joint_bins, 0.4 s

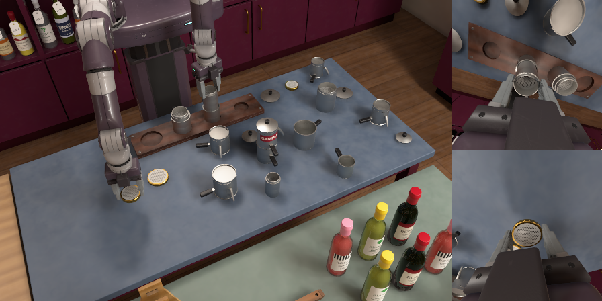R joints 15 84 -11 71 0 36 1, 552 -324 912, 1 0 -100, -28 -96 0, 61. L joints -29 24 50 106 -1 0 40, 293 60 967, 0 0 -100, 17 -98 0, 53. Torso joints 879. Base. Camera 1461 -380 1972, -63 26 -73, 43 90 -5

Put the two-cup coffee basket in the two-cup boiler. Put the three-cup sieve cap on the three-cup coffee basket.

128 128 128 128 128 128 128 139 128 132 130 125 129 126 126 117 128 128 128 128
